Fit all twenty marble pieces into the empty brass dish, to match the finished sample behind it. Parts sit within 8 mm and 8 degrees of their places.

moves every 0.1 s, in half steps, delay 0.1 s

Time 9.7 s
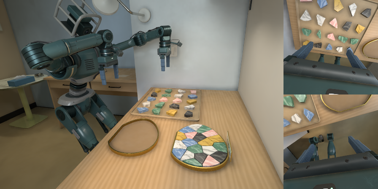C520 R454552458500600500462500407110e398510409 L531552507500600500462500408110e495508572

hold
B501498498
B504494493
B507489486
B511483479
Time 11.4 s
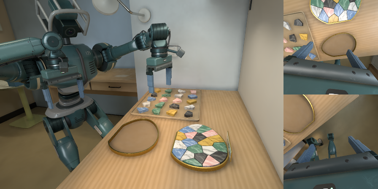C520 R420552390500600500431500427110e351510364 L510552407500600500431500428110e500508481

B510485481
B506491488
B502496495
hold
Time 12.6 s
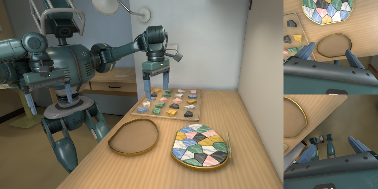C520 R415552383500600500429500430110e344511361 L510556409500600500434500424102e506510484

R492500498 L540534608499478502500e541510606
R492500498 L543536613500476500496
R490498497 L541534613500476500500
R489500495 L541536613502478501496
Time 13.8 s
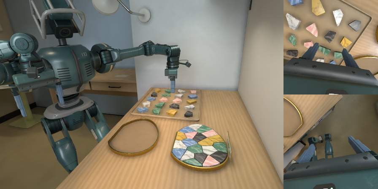C520 R408552380500600500429500430110e336513362 L539580484500600500483500401078e506526551

R487500496 L543534613500478500500
R489500495 L543534613502476501500
R489500495 L542536611502476501500
R489500497 L542536611501476498500
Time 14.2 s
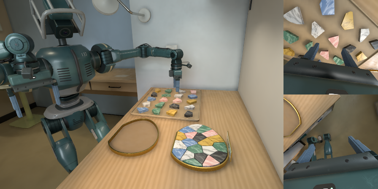C520 R405552379500600500429500430110e333514362 L549588509499600500501500400074e498530564

R490500497 L543532611501476498500
R491500495 L541526606500478500500
R493500496 L535522596500480500500
R494500498 L529520576501484498500
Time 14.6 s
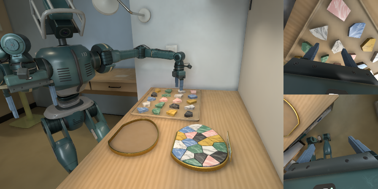C520 R403552378500600500428500430110e331515363 L558594532499600499518500402074e493531569

R494500498 L520520556502488499500
L513516533
R498500499 L507512517500496500500
R498500499 L503508505500498500500
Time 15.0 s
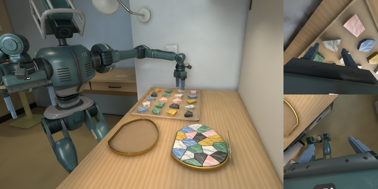C520 R402552378500600500429500430110e331515363 L562598541499600500524500403074e493531570

hold
hold
hold
L502512501
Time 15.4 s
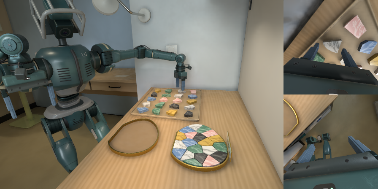C520 R402552378500600500429500430110e330516363 L562598541500600500524500403074e493531570

L504524501501500498500
L502522501
L500514500500500500496
hold
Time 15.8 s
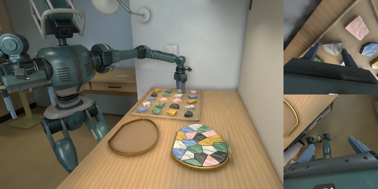C520 R402552378500600500429500430110e330516363 L562603541500600500524500403070e494531569

L500500500500500500496
hold
L500500500500500500496
hold
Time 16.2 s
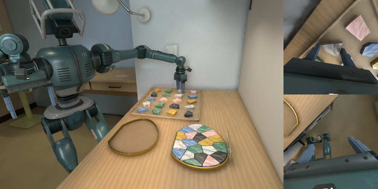C520 R402552378500600500429500430110e330515363 L562603541500600500524500403062e494531569

L500500500500500500496
hold
L500498500
L500486500
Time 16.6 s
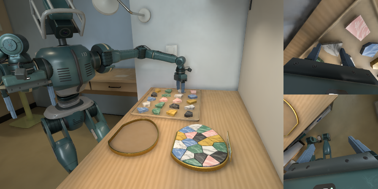C520 R402552378500600500429500430110e330516363 L562603541500600500524500403061e494531569

L499470498
L491462487500504500500
L481460473500510500500
L468468453500518500506
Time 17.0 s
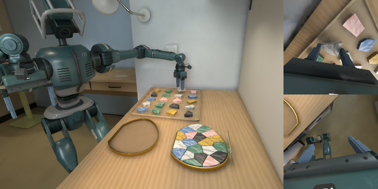C520 R402552378500600500429500430110e330515363 L560595538500600500521500402061e492531570

L455478434500526500500
L443488418499532502500
L436496407499534502500
L432500402499536502500
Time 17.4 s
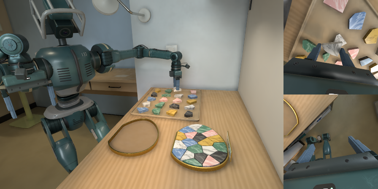C520 R402552378500600500429500430110e330515363 L548592521501600500498500400061e492531571

L432500400499538502500
L432500400500538500500
L432500402500536500500
Re499500502 L432500402499536502500e536488457
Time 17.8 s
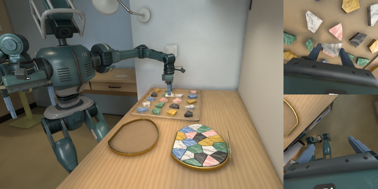C520 R402552378500600500429500430110e330515363 L532592499501600501469501405061e497530565

L432500402499538502500e542482446
L433498398498538499500
L432502402499538502500
L434500402499538502500
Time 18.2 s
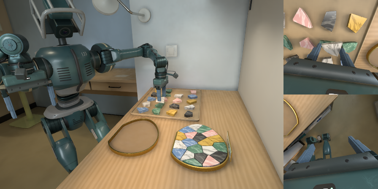C520 R402552378500600500429500430110e330515363 L517592477500600501443501418061e507527551

L432500400499536502500e539482405
L432500402498536499500
L434498402498538499500
L436504407499536502500
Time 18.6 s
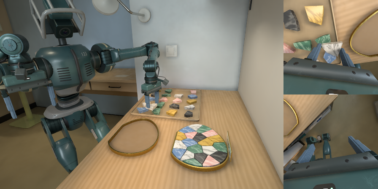C520 R402552378500600500429500430110e330515363 L502592455501600500422501437061e514524528

L443510418499532502500
L455516434498524499500
L467518450498518499500e498502437
L480516471500512500500
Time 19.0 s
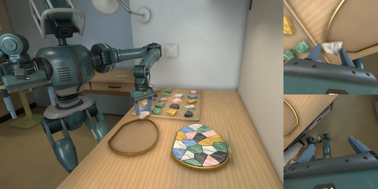C520 R402552378500600500429500430110e330515363 L491596440500600500411500454061e515525510

L490512486
L495508494
hold
hold
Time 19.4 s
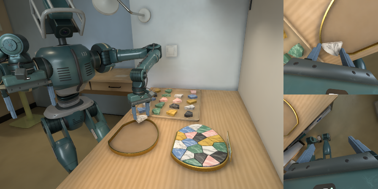C520 R402552378500600500429500430110e330515363 L489598438500600501410501456061e515525507

hold
hold
hold
L501498502
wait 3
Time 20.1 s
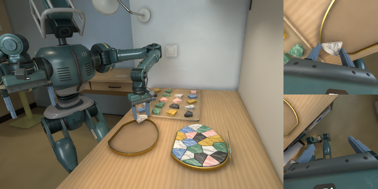C520 R402552378500600500429500430110e330515363 L490597439500600501410501456061e515525507

L498504499499502502500
L498508501
L498510501
L498512501
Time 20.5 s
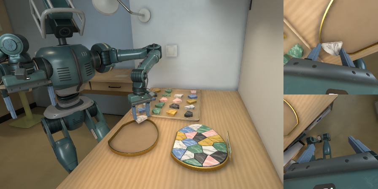C520 R402552378500600500429500430110e330515363 L489599439500600500410500457061e515526508

L499518502
L501520504
L501514504
L501506502498500499510
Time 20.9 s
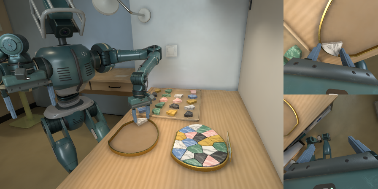C520 R402552378500600500429500430110e330515363 L489602440500600500410500457061e515528508

L500500500498502499506
hold
hold
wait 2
L500486500502500501500
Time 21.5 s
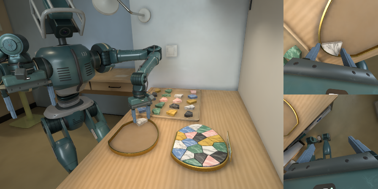C520 R402552378500600500429500430110e330515363 L489603440500600499410500457067e515528508

L501470502502498501513
L507462512502496501500
L517462528500494500500
L528470546500488500500
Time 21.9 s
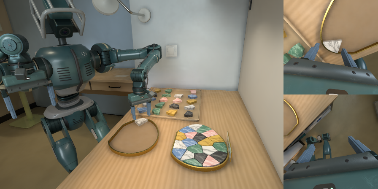C520 R402552378500600500429500430110e330515363 L490596442499600501410500455080e515525513

L539480564500482500500
L551490580500478500500e490494595
L557496593502476501500
L558500597502476501500
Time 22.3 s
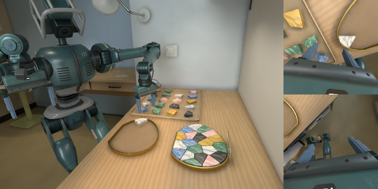C520 R402552378500600500429500430110e330516363 L500592457500600500418500443080e513524533

L558502597500476500500
L556510590500476500500
L550518582502478501500
L540520567502482499500
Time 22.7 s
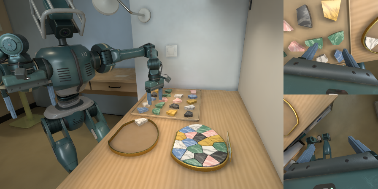C520 R402552378500600500429500430110e330516363 L513594477499600500430499429080e505528554

L529518549501488498500
L518516529500494500500
L508514515502496501500
L503508505
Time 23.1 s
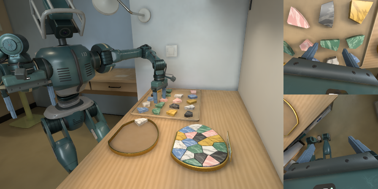C520 R402552378500600500428500430110e330516363 L519597487499600500436500423080e502530559

hold
hold
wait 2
L501516498498500499500
L501530498
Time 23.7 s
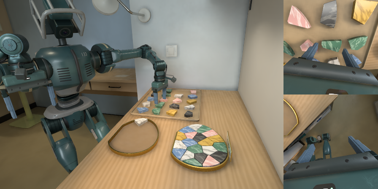C520 R402552378500600500429500430110e330516363 L519598487499600501436500423080e502530559

L502526501
L500514500501500498496
hold
L500500500498500499496
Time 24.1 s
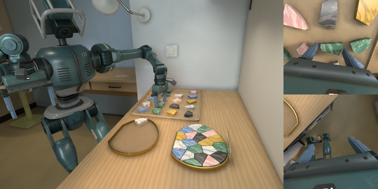C520 R402552378500600500429500430110e330516363 L519603487500600500436500423076e502530558

hold
L500500500500500500496
hold
L500500500500500500496
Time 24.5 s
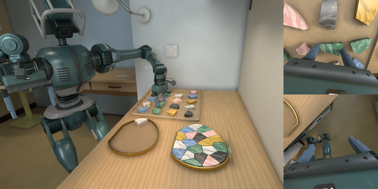C520 R402552378500600500429500430110e330516363 L519603487500600500436500423069e502530558

hold
L500498500
L500486500
L501472498500502500500
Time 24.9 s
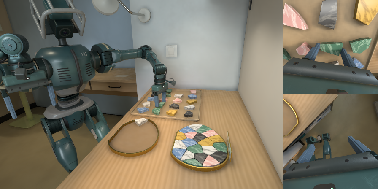C520 R402552378500600500429500430110e330516363 L519602487500600500436500423069e502530559

L498462493500512500500
L494458486500524500500
L489466476500540500500e510488482
L485478468500558500500e514486473
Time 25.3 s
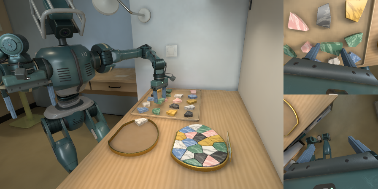C520 R402552378500600500429500430110e330515363 L518594484500600499423500436069e503529557

L483490461500572500500e520488462
L480496454500582500500
L480498450500586500500
L479500452500586500500
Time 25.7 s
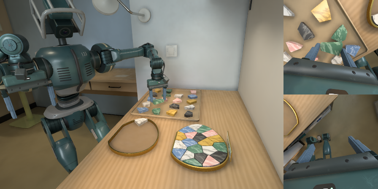C520 R402552378500600500428500430110e330515363 L513592474500600500400500492069e508527548

L479500452500586500500
L479500452500586500500e518492453
L479500452500586500500e516486453
L479500452498586499500
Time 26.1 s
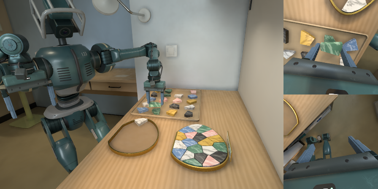C520 R402552378500600500429500430110e330515363 L509593463500600500417500555069e512525538

L479500452498586499500
L479498452500586500500
L480498450500588500500
L479500452500588500500e507494448
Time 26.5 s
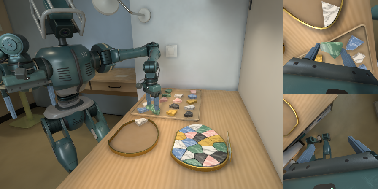C520 R402552378500600500429500430110e330515363 L504593452500600500469500595069e514525526

L479500452500586500500e506494447
L479498452498586499500e503498449
L479500452498586499500e501496450
L481500452500586500500
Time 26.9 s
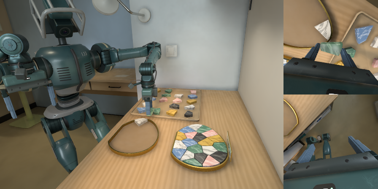C520 R402552378500600500429500430110e330515363 L499593442500600500535500594069e515523514

L480504454500582500500
L481510459500574500500
L485516468500558500500
L491518476498542499500
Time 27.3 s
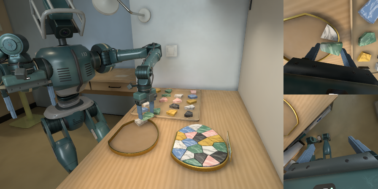C520 R402552378500600500428500430110e330516363 L495595433500600500579500561069e514525504

L494516486498526499500
L498512493500514500500
L499508498e499494496
Le500494500
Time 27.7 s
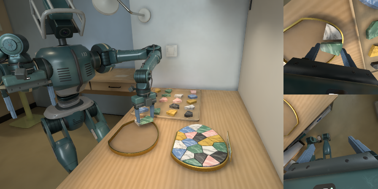C520 R402552378500600500429500430110e330515363 L494598431500600500587500550069e514526502

L500498500500500500500
hold
L500500500
L499502502
L499506502
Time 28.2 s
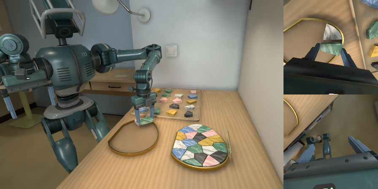C520 R402552378500600500429500430110e330515363 L494598431500600500587500550069e514526502

L499510502
L499512502
L501512504
L502512507
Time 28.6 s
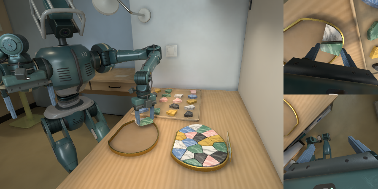C520 R402552378500600500429500430110e330515363 L494600431500600500587500550069e514527502

hold
L499504502500498500510
L500502500500498500506
hold
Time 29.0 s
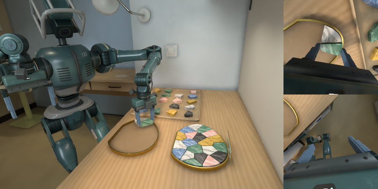C520 R402552378500600500429500430110e330515363 L494602432500600500586500551074e514528502

hold
hold
hold
L500484500
L499470502498500499496
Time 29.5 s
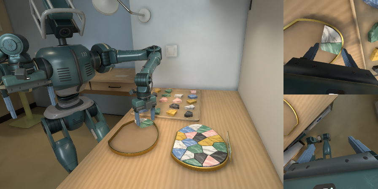C520 R402552378500600500429500430110e330515363 L494601432500600500586500551075e514527503

L498462514498490499500
L497462530500476500496
L497472551500458500500
L497486572500442500496e501488565
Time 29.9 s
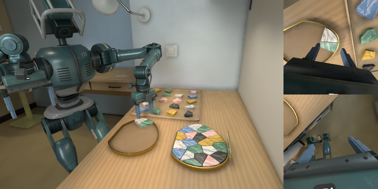C520 R402552378500600500429500430110e330515363 L494593439501600499575500566067e515524511

L495496591500428500500
L493500600499420502496
L493510600501420502500
L495518593502426501496
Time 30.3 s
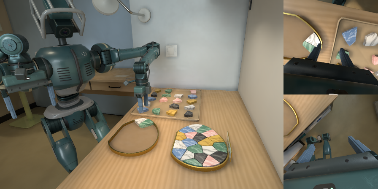C520 R402552378500600500429500430110e330515363 L493593460500600499527501596059e513525532

L496520574502440501500
L496520553502456501500
L496518532500474500500
L497514516500486500500
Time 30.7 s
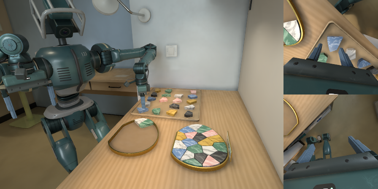C520 R402552378500600500428500430110e330515363 L492597472501600499492501600055e509528545

L500508506
hold
hold
hold
L500514500502500501500
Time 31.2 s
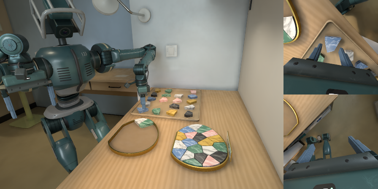C520 R402552378500600500429500430110e330515363 L492598473501600499489501599055e509529545

L500526500
L502524501
L502512501500500500496
L500504500
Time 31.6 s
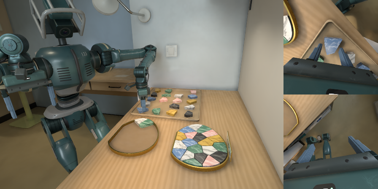C520 R402552378500600500429500430110e330515363 L492603473500600500489500599055e510530544

hold
L500500500500500500496
hold
L500500500500500500496
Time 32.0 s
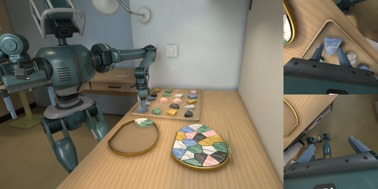C520 R402552378500600500429500430110e330515363 L492603473500600500489500599047e510530544

hold
L500500500500500500496
hold
hold
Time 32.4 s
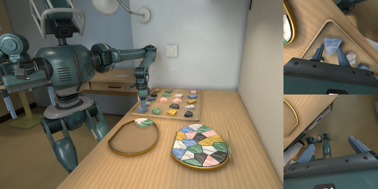C520 R402552378500600500429500430110e330515363 L492603473500600500489500599043e510530544

L500498500
Re500500500 L500486500e500488500
L499472498500498500500
L497462495500488500500
L495460490500476500500
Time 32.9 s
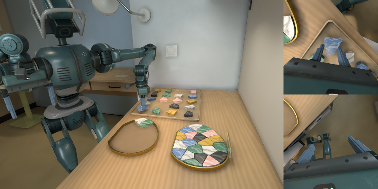C520 R402552378500600500429500430110e330515363 L492598473500600500485500599043e510527544

L493466481500460500500
L491478476500446500500
L488488469500432500500
L485496466500422500500
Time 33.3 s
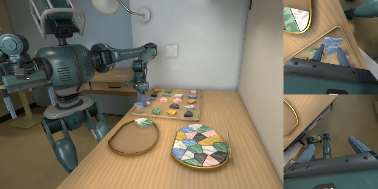C520 R402552378500600500429500430110e330515363 L490592468501600500448500585043e511526539

L485500466500418500500e513492458
L486500464500416500500e511492455
L484500464498416499500e509498457
L484500464498416499500e507498456
